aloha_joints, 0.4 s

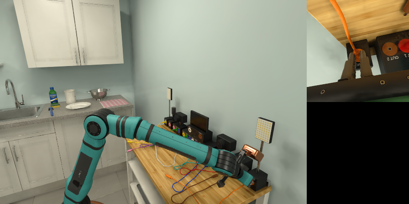R joints 53 19 88 45 41 -66, 684 -665 909, 72 -18 -67, 24 97 0, 10. Camera -50 -910 1482, 60 76 -27, 78 -62 -3
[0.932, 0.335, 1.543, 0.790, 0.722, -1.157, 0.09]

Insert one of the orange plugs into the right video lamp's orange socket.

[0.932, 0.336, 1.543, 0.790, 0.722, -1.156, 0.23]
